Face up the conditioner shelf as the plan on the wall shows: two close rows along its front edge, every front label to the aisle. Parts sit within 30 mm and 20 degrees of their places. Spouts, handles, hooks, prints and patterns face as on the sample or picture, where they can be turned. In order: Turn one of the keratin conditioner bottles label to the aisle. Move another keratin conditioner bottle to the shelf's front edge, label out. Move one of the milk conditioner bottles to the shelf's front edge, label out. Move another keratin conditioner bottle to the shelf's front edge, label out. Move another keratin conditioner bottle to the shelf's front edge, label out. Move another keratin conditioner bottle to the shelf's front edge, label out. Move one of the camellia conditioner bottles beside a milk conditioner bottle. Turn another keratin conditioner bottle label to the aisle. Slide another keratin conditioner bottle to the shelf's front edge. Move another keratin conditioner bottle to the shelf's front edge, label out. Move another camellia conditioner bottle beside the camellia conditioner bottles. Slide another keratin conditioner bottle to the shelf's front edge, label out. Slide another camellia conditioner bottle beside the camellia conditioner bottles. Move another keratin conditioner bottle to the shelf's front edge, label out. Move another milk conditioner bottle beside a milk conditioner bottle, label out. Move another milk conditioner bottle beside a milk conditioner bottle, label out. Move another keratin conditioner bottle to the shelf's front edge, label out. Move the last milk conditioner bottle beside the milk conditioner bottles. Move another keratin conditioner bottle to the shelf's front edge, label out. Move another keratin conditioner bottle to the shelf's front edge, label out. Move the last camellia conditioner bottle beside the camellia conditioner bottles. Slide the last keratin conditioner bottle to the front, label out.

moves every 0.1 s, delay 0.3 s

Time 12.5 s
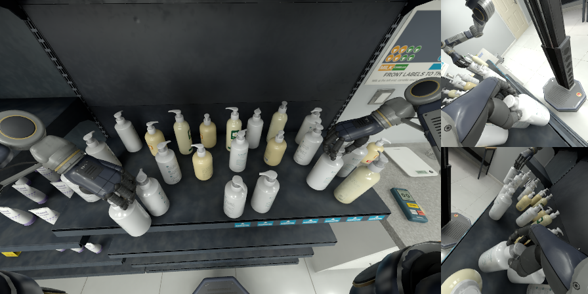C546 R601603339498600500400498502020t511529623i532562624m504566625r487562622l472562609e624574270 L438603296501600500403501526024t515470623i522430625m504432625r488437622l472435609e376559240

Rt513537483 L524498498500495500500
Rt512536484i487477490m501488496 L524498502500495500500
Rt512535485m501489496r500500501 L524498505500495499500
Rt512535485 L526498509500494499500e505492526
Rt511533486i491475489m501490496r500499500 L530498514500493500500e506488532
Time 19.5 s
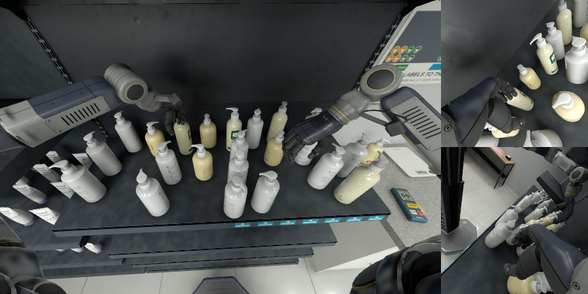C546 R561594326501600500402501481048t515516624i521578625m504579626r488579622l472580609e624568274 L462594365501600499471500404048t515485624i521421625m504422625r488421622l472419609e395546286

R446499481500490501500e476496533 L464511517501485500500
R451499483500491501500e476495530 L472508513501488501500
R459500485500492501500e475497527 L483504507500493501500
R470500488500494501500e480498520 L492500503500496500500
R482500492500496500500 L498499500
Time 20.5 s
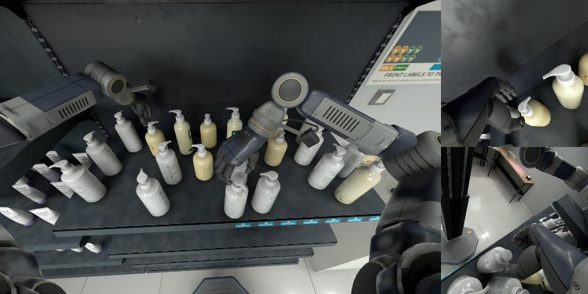C546 R516593311501600500412501453048t515516624i521578625m504579626r488579622l472580609e605564299 L432598380501600500513500401048t515485624i521421625m504422625r488421622l472419609e395546285

hold
hold
R501500499
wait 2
R501500499 L501500498
R501503499 L501504498500500501500
R501509499 L501509498
R502516499 L502515498
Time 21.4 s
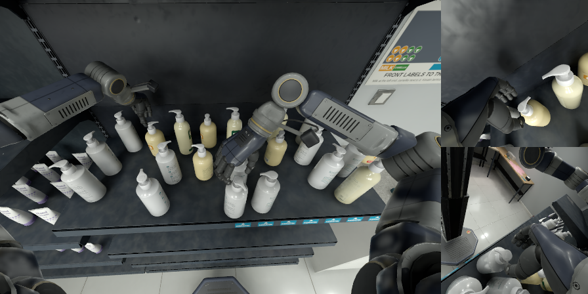C546 R516594312500600500412500453048t515516624i521578625m504579626r488579622l472580609e605564299 L432598380501600500513500401048t515485624i521421625m504422625r488421622l472419609e395546285

R502520499 L501519499
R501519499 L501519499
R501516499t500504500i500496500m500495500r500496500l501495500e501506498 L501516498t500496500i500504500m500504500r500504500l500505500
R500512498t500512500i500488500m500487500r500488500l501487500 L501512498t500488500i500512500m500512500r500512500l500513500
R500509498t500512500i500488500r500488500l500487500 L500509498i500512500m500512500r500512500
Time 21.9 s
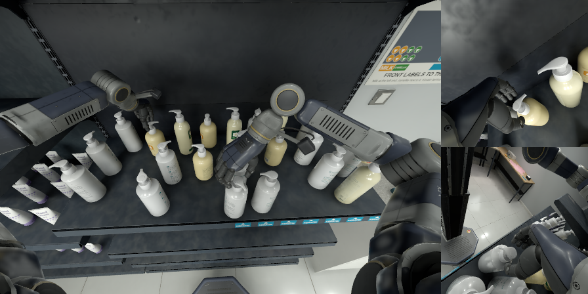C546 R517600312500600500412500453048t515516624i521578625m504579626r488579622l472580609e606569298 L433604380500600500513500401048t515485624i521421625m504422625r488421622l472419609e395549286

Rt500511500i500488500m500487500r500488500l500488500 Lt500489500i500513500m500512500r500513500l500512500
Rt500501500i500499500m500494500r500495500l500495500 Lt500491500i500501500m500506500r500506500l501505500
Rt501509498i500495499m500498499r500495500l500497500 Lt501494499i500505499m500502499r500505500l501504500
R501501499t503527490i499486495m501494496 Lt503477492i500514495m500505497
Rt505542481i499478492m501490495 Lt505463482i499524491m500511494
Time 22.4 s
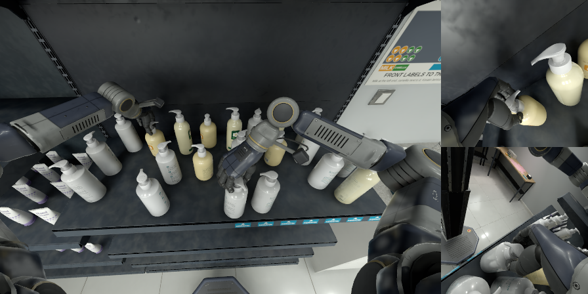C546 R517606312500600500412500453028t515524625i521568626m504567626r488567622l472567609e607571297 L433611380500600500513500401028t515475624i521432626m504433626r488434622l472432609e395552286

Ri499478492m501489495 L500500499t505459479i499526490m500513494
Rt505541480i499475490m501487494 Lt505459480i498527490m501515495r500501500l500502500
R500499498 L500499498t504466486i498524492m501513496r500502500l500503500
R501494497500502500500i498474490m501486494 L499494495t503472489i498521493m501511496
R504490495500504500500t505539481 L496490491501498501500t504470488i500523493m501512496
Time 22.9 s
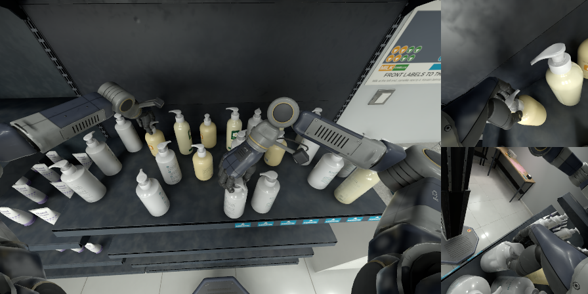C546 R517606312500600500411500453024t515528624i522568626m504567625r488562622l472564609e606572297 L433611380500600500513500401023t515471623i522432626m503434625r488439622l473436609e394553286

R509488490500508501500 L492488482502496501500t504468486i500523492m501513495e491487486
R514490483500514501500 L488488469502495500500t504464484i499525491
R521492477500520501500e530498465 L483490455501492500500t505462482i497526490m501515494
R525494474500523501500e532500455 L479493447501490500500e478504461
R525497477500522501500e528501454 L477496444500490500500t505463483i498526490m501514494
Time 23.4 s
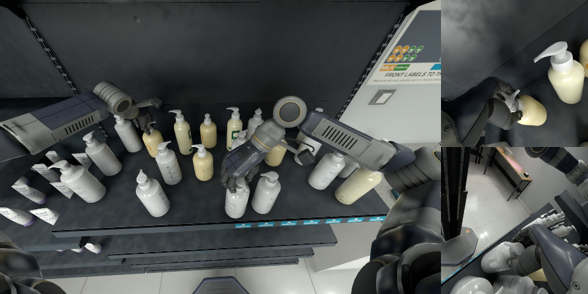C546 R519604309500600499409499460024t515529624i522568626m504568625r488562622l472564609e610571293 L431609376499600501516501401023t515471624i523432626m504434626r488441622l473439609e392550281

R523498483500520500500e523501456 L475498445500490500500t504463483
R522499488500518500500e517501458 L474498446499489500500
R522499491500517500500e513501459 L474499447499489500500
R522498493500517500500e510501460 L474499447499490500500t503464484i499525491
R523498494500516500500e507502461 L474497448500490500500
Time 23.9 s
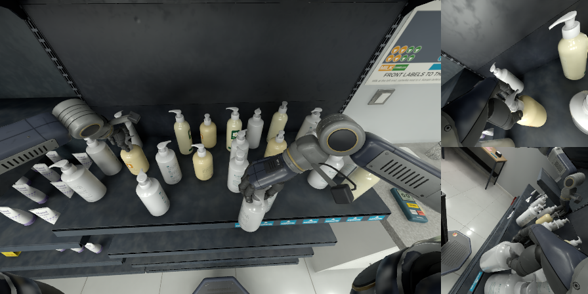C546 R531602300498600500400498498024t515529624i522568626m504568625r488562622l472564609e625571271 L418607350499600503533503406023t516471624i520432626m503434626r488441622l473439609e380548259

R524498495500516500500e505501460 L477497454500491500500
R525498498500517499500e503500463 L480498462500492500500
R525498503500518499500e501499467 L482499468499494500500t503465485
R526498506500519500500e498499467 L483499473499495500500e507505468
R529498510500523500500e497498466 L487499481500496500500e506505475
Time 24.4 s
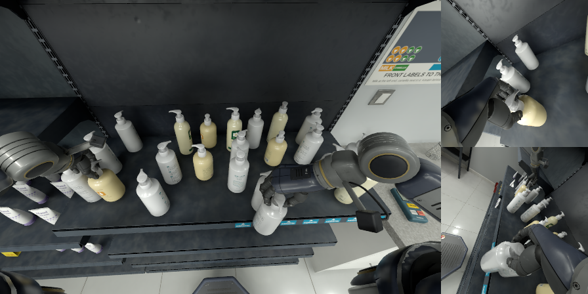C546 R543603296498600501405498530024t515529624i522568626m504568625r488562622l472564609e630573247 L404607322498600502551503414023t515471624i521432626m504434626r488441622l473439609e378546230

R532499513500527500500e496494469 L492500487500497500500
R530499513500530500500 L496499492
R527498513500531499500
R524497513501531499500
R523498513501531500500
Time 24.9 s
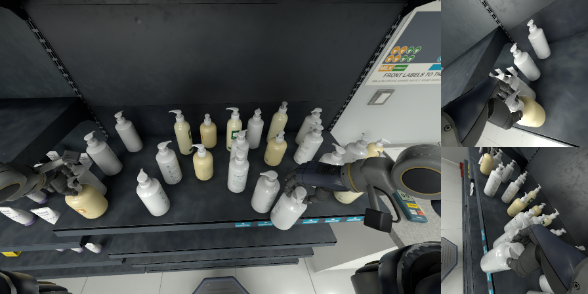C546 R558603301498600501426498567024t515529624i522568626m504568625r488562622l472564609e629572228 L396608310499600502559502419023t515472624i521432626m504434626r488441622l473439609e381547214

R522498513500532500500e503481502
R521498513500532500500e503479510
R521497513501531500500e504482517 Lt502466485
R521498512501531499500e505485523
R519498511500528500500e505487524
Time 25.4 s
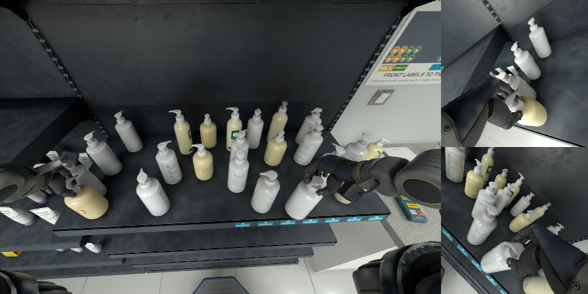C546 R572603309500600501477499597024t515529624i522568626m504568625r488562622l472564609e629564223 L396608309499600502559502419023t515472624i521432626m504434626r488441622l473439609e381547214

R516498510500523500500t507539481i498473489e504489523
R511500506500516500500e501492519
R506500502500509500500e500496512
R503499499501504499500e500497505
R501498498
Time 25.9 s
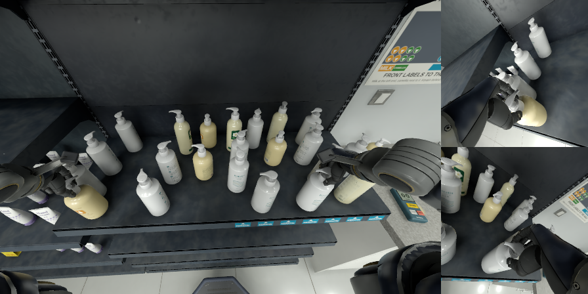C546 R582603317501600502530498595024t515529624i523568626m504567625r488562622l472564609e631557234 L395608309498600502559502419023t514472624i521432626m503434626r488441622l473439609e381547214

R500498498500500500500
hold
hold
hold
hold
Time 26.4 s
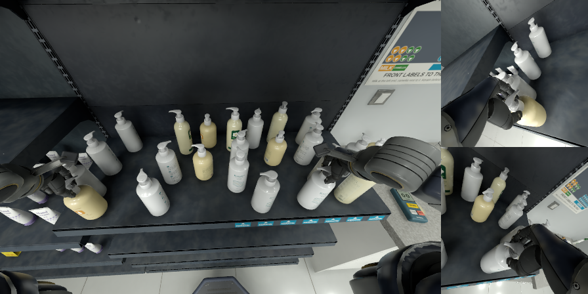C546 R584603318501600502538498592024t515529624i525568625m504567625r488562622l472564609e631556237 L395607309499600502559502419023t514472624i521432626m503434626r488441622l473439609e381547213

hold
L500499497
R500502496501504501500 L501503496
R500508495501508502500t506530488i496478492m501489496 L501509496501500499500t501473490i500519494m501510496
R500507496t502511497i498493498m500496499 L501508497t500491498i500507499m500504499
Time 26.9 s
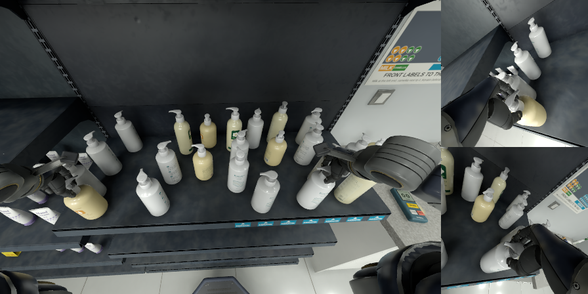C546 R584603318501600502538498592024t515529624i525568625m504567625r488562622l472564609e631556237 L395608309499600501559502419023t514472624i521432626m503434626r488441622l473439609e381547213

R500504498500502501500t500499500i500501500m500501500r500501500l500501500 L501504498t500501500i500499500m500499500r500499500l500499500
Rt499498500i501502500m500502500r500503500l500503500 Lt501502500i499498500m500498500r500497500l500497500
Rt499497500i501503500m500503500r500504500l500504500 Lt501503500i499497500m500497500r500496500l500496500
Rt499497500i501503500m500504500r500505500l500505500 Lt501504500i499496500m500496500r500495500l500495500
Rt499487500i499511500m500512500r500515500l500513500 Lt501512500i499489499m501489499r500487500l499484500
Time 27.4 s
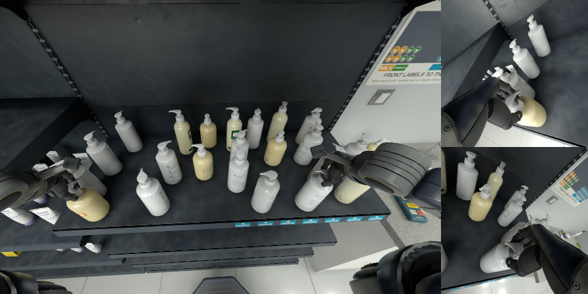C546 R584607317499600503545498589026t516527624i524570626m504567625r488562622l472564609e631558238 L396611309499600503559503419025t513473624i522432626m503433626r488440622l473439609e381550213

Rt500490500i497508500m500509500r500512500l500512500 Li500489499m501489499l500487500
R500498498i497504500m500505500r500510500l500510500 L500498499t500507500i501495499m501494499r500489500l500488500
R500493498 L500492499m500499500r500493500
R500485499499500499500i499499500 L500484499499500500500i500503500
R500476499499499499500e499484504 L501475499499501500500e504482499
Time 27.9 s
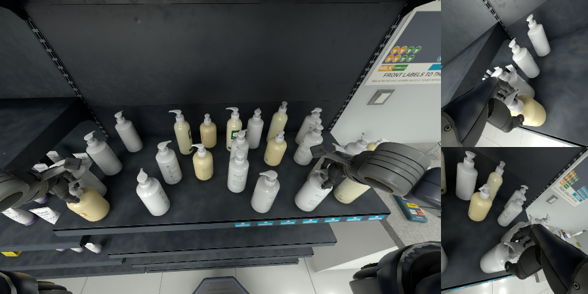C546 R584607317499600502545498589047t515517624i524579626m504578625r488576622l472577609e631558239 L396611309499600502559502419046t515483624i520421626m504423625r488428622l472424609e381550213

R497472501499498500500e499482504 L504470499499503500500i500501500e503489498
R492478504499495500500 L508476499499508500500e500504497
R485486509499490500500 L513485500500514500500e500509497
R477493516499484500500 L520492501500521500500
R468498523500479500500 L527496502500528500500
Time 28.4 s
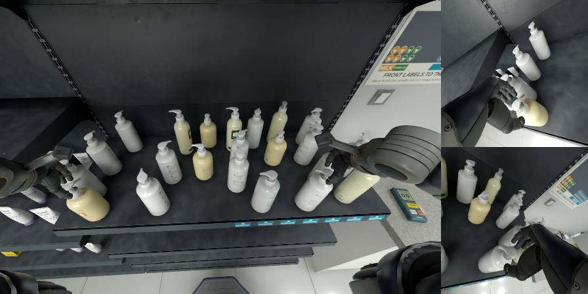C546 R583597318500600501544499590049t515515624i522579626m504578625r488579622l472581609e631552240 L396601309499600501557501418048t515485624i521422625m504421625r488421622l473420609e382545213

R460500528500474500500 L530497503500532500500
R455500532501470500500e492504544 L531497503500533500500
R453499534501469501500 L532497503500533500500
R452499533500468501500 L532497503500533500500e493515517
R452499533501468500500 L532497502500533500500e493512521
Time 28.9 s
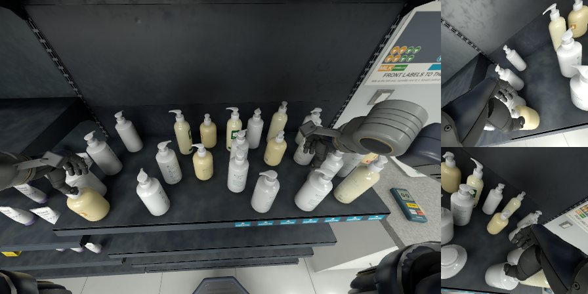C546 R568593329500600499512501599049t515515624i522579626m504578625r488579622l472581609e629551257 L409597310499600500517500401048t515485624i521422625m504421625r488421622l473420609e381552212

R452499533501468500500 L531497502500533500500e492513527
R455500531501470500500 L531497502500534499500e493512532
R459500528501473501500 L532497502500534499500
R466499523500477501500 L532497502500533500500
R474499518500482500500 L532497502500532500500
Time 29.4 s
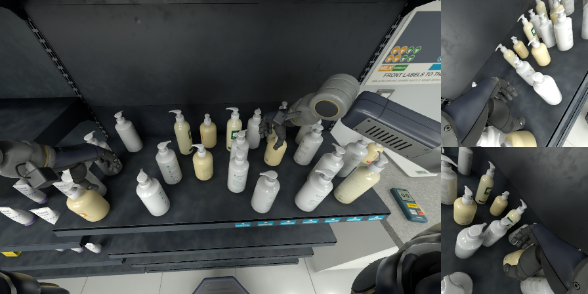C546 R542594347500600500452501588049t515515624i522579626m504578625r488579622l472581609e620555283 L426596312499600500455500411048t515485624i521422625m504421625r488421622l473420609e378560222

R483500511501488500500 L529497501500529500500e501502541
R491499506501493501500 L524498500501524500500
R497499501501497501500 L517498499501516500500
L511498499500509500500
L505499499500504500500
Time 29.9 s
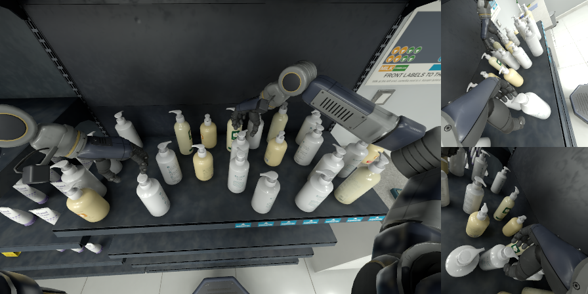C546 R525594359501600499422501563049t515515624i522579626m504578625r488579622l472581609e606560298 L443594313500600500412500453048t515485624i521422625m504421625r488421622l473420609e377564242

hold
L499500499500500500500
hold
hold
R501504499 L501504498
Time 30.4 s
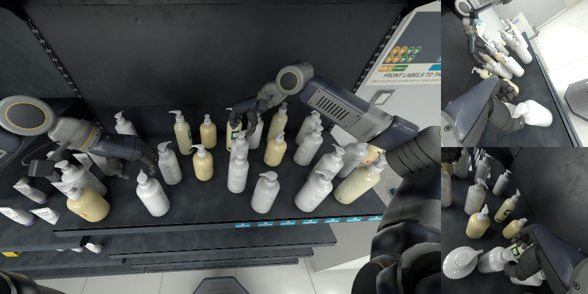C546 R523594360500600500420500561049t515515624i522579626m504578625r488579622l472581609e605561300 L448594314500600500405500469048t515485624i521422625m504421625r488421622l473420609e377565250

R501509499 L501509498499500500500
R501515499 L501515499
R500520499e500508500 L500519499e501509499
R500520499 L500519499e500508497
R501517499t500504501i499495500m500495500r500495500l500496500 L500516498t500496500i500504500m500504500r500505500l500503500e500509497
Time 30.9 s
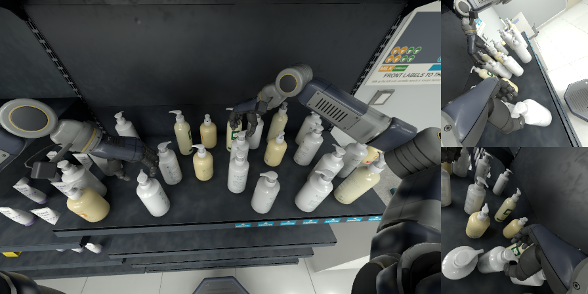C546 R523596361500600500421500561049t515515624i522579626m504578625r488579622l472581609e605562299 L448596314500600499405500470048t515485624i521422625m504421625r488421622l473420609e377566250

R501512499t500512501i499487500m500488500r500488500l500488500 L501512498t500488500i500512500m500512500r500512500l500511500e501507500
R501509498t500512500i500487500m500488500r500488500 L501509499m500512500r500512500l500511500e500504500
Rt500512500i500486500m500487500r500487500l501488500 Lt500489500i500512500m500512500r500513500l500511500
Ri500498500m500494500r500494500l501494500 Lt500497501i499500500m500505500r500506500l500505500
R501500499500500499500t500508498i500493498m500498499r500494500l500494500 L500500498t501501500i500501500m500501500r500505499l500506500
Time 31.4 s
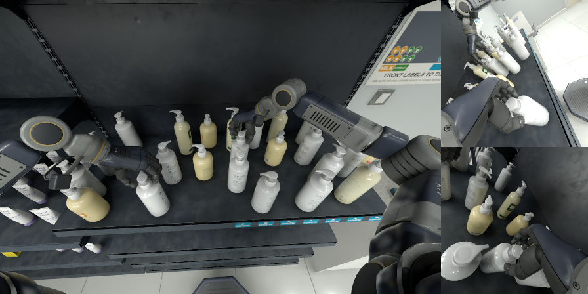C546 R523605361500600500421500561040t515518625i521574626m504574626r488574622l472576609e606566299 L448605314500600499405500469041t515481624i521426625m504426625r488426622l473423609e378570248

Rt502526491i499485495m500495497l500497500 Lt502484496i499510497m500504498
Rt504540482i499476491m501490495 Lt504468488i500520494m501509496
Rt505544479i499474490m501488495 Lt504463484i499522492m501511495
Rt506544478i498471488m501486494r500498500l500498500 Lt504464484i499522492
R501499499t506543479m501485494l500497500 L502499499t504463483i499525491m500513495r500502500l500502500
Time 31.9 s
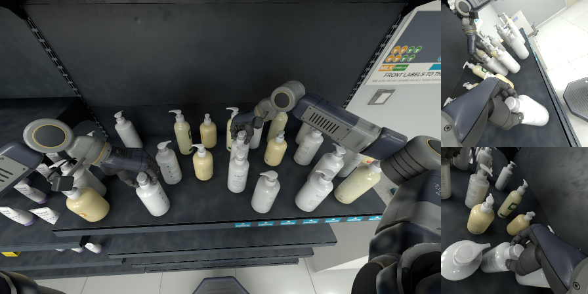C546 R523606361500600500420500561026t515525625i521567626m504566626r488561622l472563609e606566299 L448606314500600499405500470027t515475625i521432626m504434626r488438621l472436609e377571248

R503495497t506542479 L504494499500499500500t505462483m500514495
R508490496500501501500 L507490499501497500500i499526491
R517488492501502501500t502537483i504473490m501488495 L514488498501493499500t506460481i497527490m501515494
R527489486501503501500t501539482i504472490m501487495 L522490497501488499500t507459480
R539491479500504501500t501538483e525501471 L534491497501483499500t507460481e501482515
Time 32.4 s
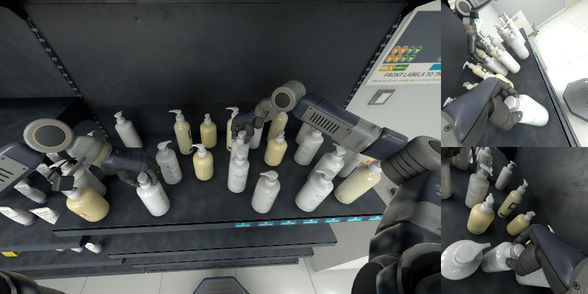C546 R524606360501600500420501561024t517527624i516568626m503565625r488559622l472560609e606566298 L449606314500600499405500469024t514472624i523432626m504434625r488440621l472438609e378570248

R546493476500505501500t501537483i500473490m501488495e528503464 L543494497500478500500e504472525
R545497479500505501500t502535485i498475491e524505464 L546497498500476500500t507461482e509466535
R539499483500504500500t503534486i498476492e518505468 L545499499500476500500e515469544
R534498486500504500500t504532487i499476492e514504472 L544499500500476500500t507463483i497526490m500514494e523476555
R531498488500504500500i498477492e512504473 L544498500500475499500i497525491
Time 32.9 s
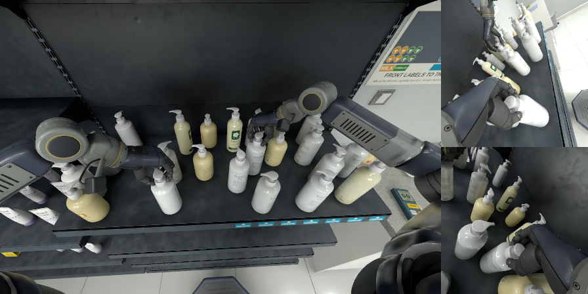C546 R540602353499600501425499566024t514528624i522567626m503566626r488559622l472560609e618567284 L463603313501600500416501445024t514472624i523432626m504434626r488441621l472439609e378562254

R530498488500503500500t504531488e509503476 L545498499500475499500t507464484
R536497487500504500500t503530488m502488495e509503473 L548498498501474500500m501513495
R542497486500505500500i498478492e509504469 L551497497501472500500
R543498486500504499500t503529489e507504471 L552496498501472500500
R539498487500504500500t503531488e504504476 L550497498501473500500
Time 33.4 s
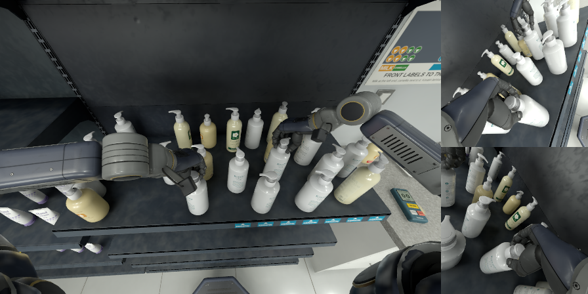C546 R560603345498600501430498571024t514528624i522568626m503566626r488559622l472560609e626570267 L487603314500600500449501414024t514472624i524432626m503435626r488441621l472439609e394547284

R529499491500503500500t504533487i499476492e502504483 L542499498500477499500
R516499494500502500500e501502491 L532499498500482499500t506465485e555507512
R504498496 L519500498500488500500e538508506
L510500498500493500500e524504502
R497497499500500499500 L504499498500496499500e511502501
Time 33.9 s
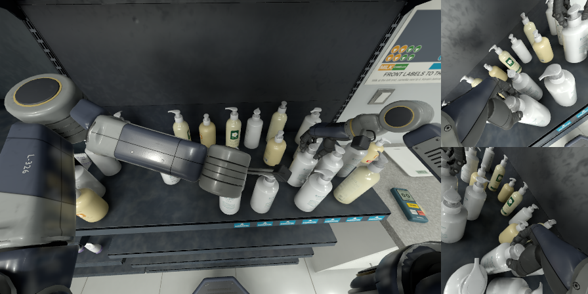C546 R580603340498600501436498577025t514527624i521568626m504566626r488559622l472560609e628573252 L513603314500600502497502400024t515472624i524432626m504435626r488441621l472439609e437540308

L501498498e505500500
L500497498501500500500
hold
hold
hold
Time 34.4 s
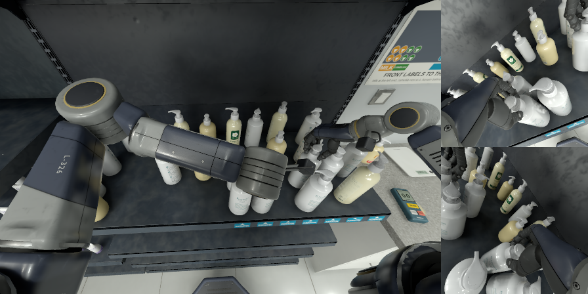C546 R582603339499600501437498577025t514527624i521567626m504566626r488559622l472560609e629573250 L521604314500600501511501401024t516473624i524432626m504435626r488441621l472439609e450543310

R497497498t505532488i499477492 L497498498
R496496497 L496498498
R496496497
hold
Lt505466486
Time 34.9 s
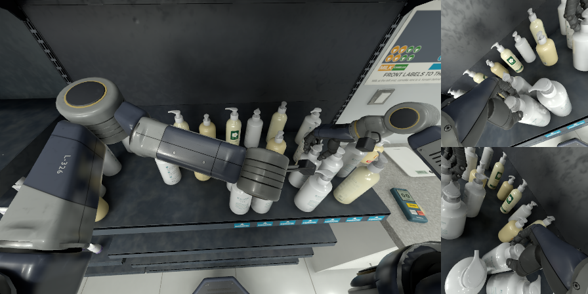C546 R582604339499600501437498577025t515527624i521567626m504566626r488559622l472560609e629573250 L520604314500600502511502401024t516473624i524432626m504435626r488441621l472439609e449543310

hold
hold
hold
hold
hold
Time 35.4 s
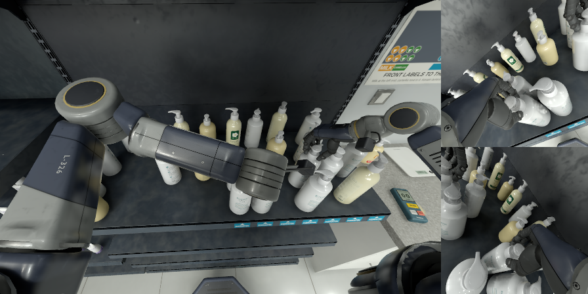C546 R582603339499600501437498577024t516527624i522567626m504566626r488559622l472560609e629573250 L520604314500600502511502401024t516473624i524432626m504435626r488441621l472439609e449543310

hold
hold
hold
hold
hold
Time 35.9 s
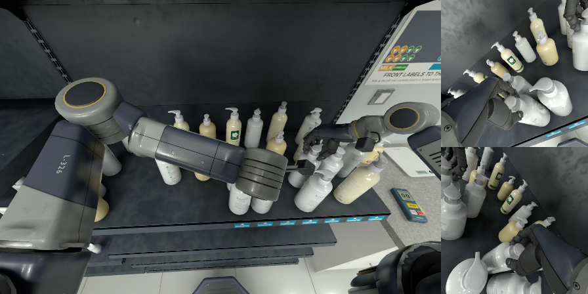C546 R582603339499600501437498577024t516527624i522567626m504566626r488559622l472560609e629573250 L520604314500600502511502401024t516473624i524432626m504435626r488441621l472439609e449543310

hold
hold
hold
hold
hold
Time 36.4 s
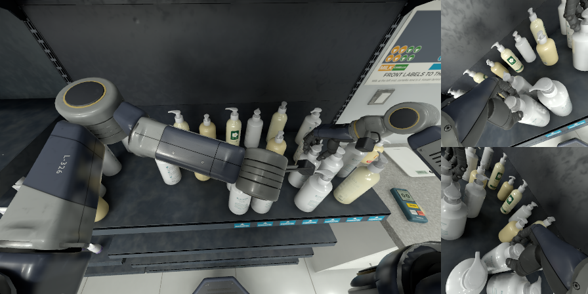C546 R582603339499600501437498577024t516527624i522567626m504566626r488559622l472560609e629573250 L520604314500600502511502401024t516473624i524432626m504435626r488441621l472439609e449543310

hold
hold
hold
hold
hold
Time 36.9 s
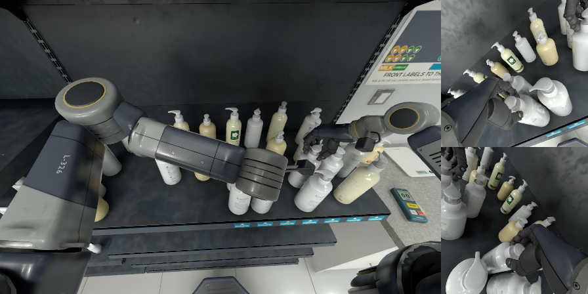C546 R582603339499600501437498577024t516527624i522567626m504566626r488559622l472560609e629573250 L520604314500600502511502401024t516473624i524432626m504435626r488441621l472439609e449543310

hold
R499502498500500501500 L498501497
R499509498t503525492i498482494m500491496 L498506496501500500500t503474490i497520493m501509496
R500509498t501509498i499494499m500497499 L498507496t501491498i498507499m500503499
R499503498t500499500i500501500m500501500r500501500l500501500 L498504498t500501500i500499500m500499500r500499500l500499500
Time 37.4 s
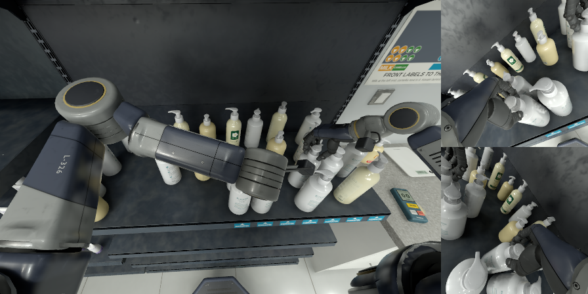C546 R582603339499600501437498577024t516527624i522567626m504566626r488559622l472560609e629573250 L520604314500600502511502401024t516473624i524432626m504435626r488441621l472439609e449543310

R499501497500500500500t500498500i500502500m501503500r500503500l500503500 Lt500502500i501498500m500498500r500497500l500497500
Rt500497500i500503500m501503500r500504500l500504500 Lt500502500i501497500m500497500r500496500l500496500
Rt500496500i500503500m500504500r500505500l500505500 Lt500503500i501496500m500496500r500495500l500495500
Rt500490500i500510499m500512500r500513500l498517500 Lt500511500i499489500m500489500r500489500l500484500
Rt499491500i499509499m500513499l499517500 Li498492499r500488500l499484500
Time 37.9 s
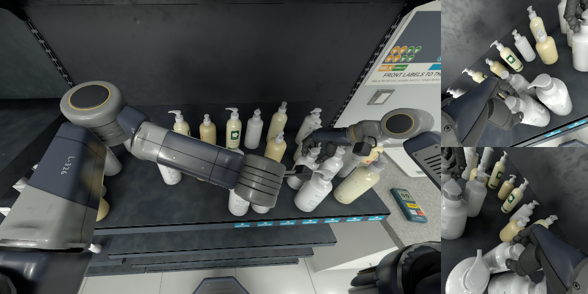C546 R582607339497600502437497577029t516525625i522570627m504568626r488559622l472561609e628576250 L520607314500600503511503401028t516475624i523430626m504434626r488440621l472438609e450544311

R499497499i499506499m500507499r500511500l500513500 L499498498t499507500i498495499r500487500l500488500
R498491499i499501500m500500499r500508500l502505499 L499492498i498500499
R498484498500500499500i500499500 L499484499499500499500t499500500
R498476498499499499500m500498500 L497475501t500499500e493487496
R496471498499497499500t500501500e502480509 L494470504498501500500e489484495
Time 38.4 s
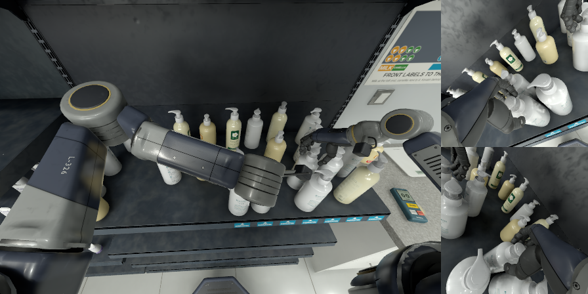C546 R582607339497600501437497577050t515515625i521580626m504581625r488574622l471579610e628576250 L520607314500600503511503401049t516485624i522421625m504423626r487426621l472420610e450544311

R493476496500493499500t500501500 L488475512498502500500
R490485494500488499500 L480485521499503500500
R485493491500480499500 L471491533499505500500
R480497489500473499500 L463493542500506500500e452504490
R477499488500470500500 L459495546500506500500e452504486
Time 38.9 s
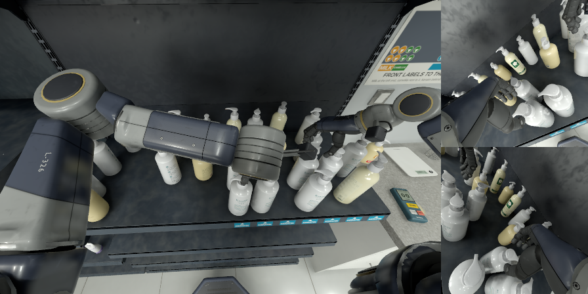C546 R581595339499600500432499574048t515515624i521579626m504578625r488579622l473581609e629569253 L518595317500600500509500400048t515485624i521421625m504422626r487421621l472419610e444539309

R477500487500469500500e494502523 L459495546500506499500e457507485
R477499486500468500500e493500525 L460494546501506499500e464510486
R478499485500468500500e491499527 L460493546501506500500e470510487
R478499486500468500500e489499528 L459494546501506500500e476511488
R477499487500468500500e488499530 L459495546501507500500e481512491
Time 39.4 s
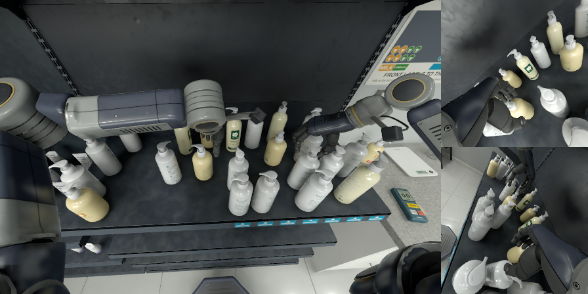C546 R571594333500600500405500532048t515515624i521579626m504578625r488579622l473581609e627570262 L499591340500600499499499400048t515485624i521421625m504422626r487421621l472419610e420541303

R477499487500468500500e486498530 L459495546501507500500e487512494
R477499487500468500500e486490528 L460494546501506500500e494511498
R477500486500468499500e486481526 L464494541501505500500e499510501
R477500485500469499500e485476525 L470495534501505500500e503509504
R478499485500469500500e483474525 L479497523501504500500e504505504
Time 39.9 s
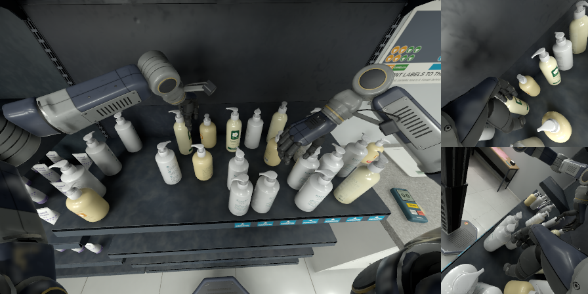C546 R559593326499600500404500471048t515515624i521579626m504578625r488579622l473581609e622570277 L477588367500600499486499401048t515485624i521421625m504422626r487421621l472419610e407547297

R479499486500469500500e480475525 L488498512
R481499488500472500500e479476523 L495498504
R484499490499477500500e481483519
R489500492499484501500
R493500495500491501500
